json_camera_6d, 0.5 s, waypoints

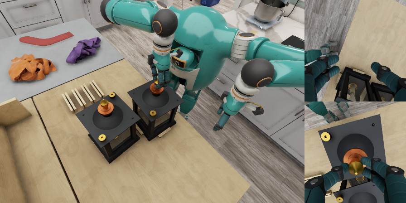R 21 -81 644, -6 59 80, 42 74 -52, 21, tips 0 -19 147, 12 18 148, -12 18 148. L 249 68 597, -7 60 80, -53 66 -53, 59, tips 0 38 145, 12 -38 147, -12 -37 147. Base. Camera 770, 7 -59 -80
{"right": {"position": [0.021, -0.081, 0.644], "rotation": [0.903, -0.309, 0.298, 0.425, 0.744, -0.516], "gripper": 0.021, "thumb": [0.000, -0.019, 0.147], "index": [0.012, 0.018, 0.148], "middle": [-0.012, 0.018, 0.148]}, "left": {"position": [0.249, 0.068, 0.597], "rotation": [0.844, 0.462, -0.273, -0.532, 0.657, -0.534], "gripper": 0.059, "thumb": [0.000, 0.038, 0.145], "index": [0.012, -0.038, 0.147], "middle": [-0.012, -0.037, 0.147]}, "base": [0.000, 0.000, 0.000]}

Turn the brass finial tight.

{"right": {"position": [0.022, -0.080, 0.645], "rotation": [0.990, 0.139, -0.027, -0.128, 0.793, -0.596], "gripper": 0.003, "thumb": [0.000, 0.006, 0.133], "index": [0.012, -0.002, 0.138], "middle": [-0.012, -0.001, 0.139]}, "left": {"position": [0.249, 0.068, 0.597], "rotation": [0.844, 0.462, -0.273, -0.532, 0.657, -0.534], "gripper": 0.059, "thumb": [0.000, 0.039, 0.145], "index": [0.012, -0.039, 0.146], "middle": [-0.012, -0.038, 0.147]}, "base": [0.000, 0.000, 0.000]}
